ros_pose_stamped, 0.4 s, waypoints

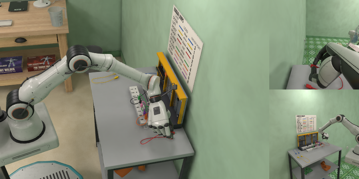R 726 -311 890, 36 -32 -88, -58 -81 5, 0, tips 24 52 154, 26 79 156, 9 62 91, -14 58 81, -31 58 73. Base. Camera 66 -1074 2033, 37 66 -65, 89 -45 4
pose: {position: {x: 0.7258, y: -0.3109, z: 0.8900}, orientation: {x: 0.925, y: -0.290, z: 0.227, w: 0.099}}
gripper: {position: 0.0000}
thumb: {thumb_x: 0.0243, thumb_y: 0.0515, thumb_z: 0.1538}
index: {index_x: 0.0262, index_y: 0.0793, index_z: 0.1565}
middle: {middle_x: 0.0092, middle_y: 0.0623, middle_z: 0.0910}
ring: {ring_x: -0.0143, ring_y: 0.0583, ring_z: 0.0809}
little: {little_x: -0.0307, little_y: 0.0584, little_z: 0.0735}
base: {forward: 0.0000, left: 0.0000, turn_left: 0.000}

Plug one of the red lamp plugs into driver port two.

pose: {position: {x: 0.7303, y: -0.3019, z: 0.9900}, orientation: {x: 0.957, y: -0.178, z: 0.190, w: 0.131}}
thumb: {thumb_x: 0.0263, thumb_y: 0.0645, thumb_z: 0.1478}
index: {index_x: 0.0287, index_y: 0.0668, index_z: 0.1495}
middle: {middle_x: 0.0092, middle_y: 0.0642, middle_z: 0.0891}
ring: {ring_x: -0.0143, ring_y: 0.0602, ring_z: 0.0795}
little: {little_x: -0.0303, little_y: 0.0589, little_z: 0.0724}
base: {forward: -0.0001, left: 0.0001, turn_left: 0.000}
